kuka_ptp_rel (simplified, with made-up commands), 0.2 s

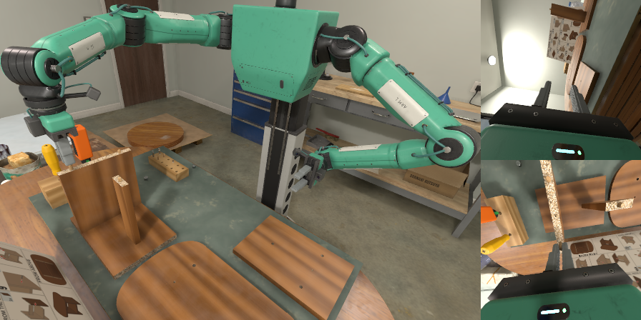R joints 94 12 -107 45 -75 82 -144, 790 -140 437, -2 0 -100, 8 100 0, 6. L joints 34 62 -121 128 -81 -95 -151, 329 267 304, 100 -9 0, 0 -1 -100, 40. Torso joints 814. Base. Camera 970 472 772, -71 -47 -53, -59 81 6

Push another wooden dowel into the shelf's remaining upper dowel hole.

R: PTP_REL {A1 -0.51, A2 0.01, A3 -0.07, A4 -0.01, A5 -0.20, A6 -0.46, A7 0.00}
R: GRIP(0.0)
L: PTP_REL {A1 0.03, A2 0.00, A3 0.02, A4 -0.01, A5 0.06, A6 0.04, A7 0.01}
